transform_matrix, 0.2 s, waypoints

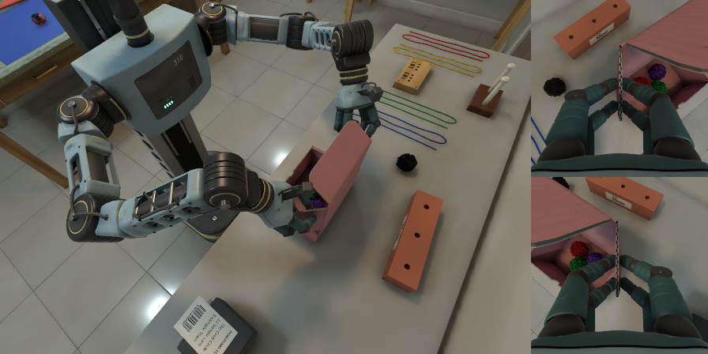R 631 -125 169, 45 38 -81, 59 -80 -5, 0, tips 19 -8 131, 19 6 130, -19 6 131, -19 -8 130. L 630 119 169, 44 -39 -81, -60 -80 6, 0, tips 19 6 131, 19 -8 130, -19 -8 130, -19 6 130. Base. Camera 719 -317 688, -35 37 -86, 80 59 -7
right matrix: 0.666 0.594 0.450 0.631 0.459 -0.803 0.380 -0.125 0.587 -0.047 -0.808 0.169; gripper: 0.000; thumb: 0.019 -0.008 0.131; index: 0.019 0.006 0.130; middle: -0.019 0.006 0.131; ring: -0.019 -0.008 0.130
left matrix: 0.671 -0.596 0.441 0.630 -0.454 -0.801 -0.391 0.119 0.586 0.062 -0.808 0.169; gripper: 0.000; thumb: 0.019 0.006 0.131; index: 0.019 -0.008 0.130; middle: -0.019 -0.008 0.130; ring: -0.019 0.006 0.130
base: 0.000 0.000 0.000

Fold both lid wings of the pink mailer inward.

right matrix: 0.757 0.442 0.481 0.625 0.270 -0.882 0.386 -0.115 0.595 -0.162 -0.787 0.169; thumb: 0.019 0.001 0.127; index: 0.019 -0.004 0.125; middle: -0.019 -0.008 0.125; ring: -0.019 0.004 0.124
left matrix: 0.755 -0.445 0.482 0.625 -0.269 -0.880 -0.392 0.109 0.598 0.166 -0.784 0.169; thumb: 0.019 -0.001 0.127; index: 0.019 0.002 0.126; middle: -0.019 0.003 0.126; ring: -0.019 -0.004 0.126
